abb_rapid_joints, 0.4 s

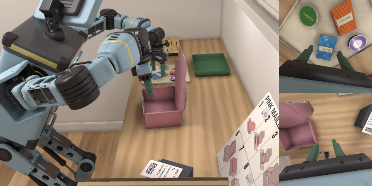R joints 144 39 -94 107 -79 91 -117, 504 -167 224, 17 1 -99, 8 -100 1, 44. L joints 133 63 -113 97 94 -78 68, 516 401 36, -1 0 -100, 59 -81 0, 79. Torso joints 353. Base. Camera 577 -1160 764, -10 87 -48, 99 7 -8
T_ROB_R: MoveAbsJ [144.3,39.5,-94.0,107.2,-78.6,91.0,-117.1], vmax, fine, tool0;
T_ROB_R: g_MoveTo 44.5;
T_ROB_L: MoveAbsJ [133.4,63.1,-113.4,97.1,94.3,-77.6,68.2], vmax, fine, tool0;
T_ROB_L: g_MoveTo 79.1;
Set_torso [352.6];
Set_base [0.0,0.0,0.0];

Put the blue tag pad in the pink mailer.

T_ROB_L: MoveAbsJ [131.2,62.8,-113.6,96.4,93.2,-75.4,68.1], vmax, fine, tool0;
Set_base [0.1,0.0,0.0];
